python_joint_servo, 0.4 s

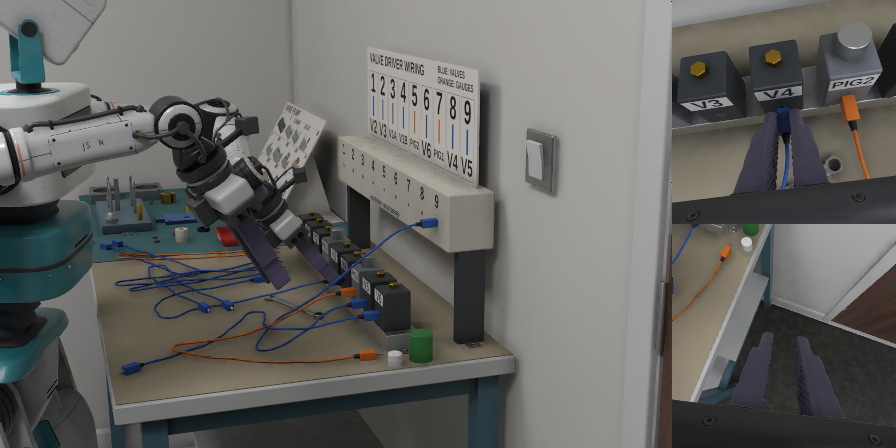R joints 133 77 -123 103 104 -67 -5, 511 -373 221, 44 25 -86, 49 -87 0, 23. L joints 86 27 -101 103 44 -84 100, 572 132 65, 60 19 -78, 30 -96 0, 13. Torso joints 376. Base. Camera 635 -1699 626, -3 97 -24, 100 2 -2
right.servo_j([2.326, 1.346, -2.141, 1.803, 1.808, -1.176, -0.094])
right.gripper.move(0.023)
left.servo_j([1.501, 0.473, -1.760, 1.803, 0.774, -1.467, 1.754])
left.gripper.move(0.013)
torso.move(0.376)
base.move(0.000, 0.000, 0.000)

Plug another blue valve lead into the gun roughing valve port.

right.servo_j([2.323, 1.341, -2.141, 1.798, 1.810, -1.174, -0.095])
left.servo_j([1.497, 0.472, -1.763, 1.775, 0.757, -1.448, 1.743])
left.gripper.move(0.000)
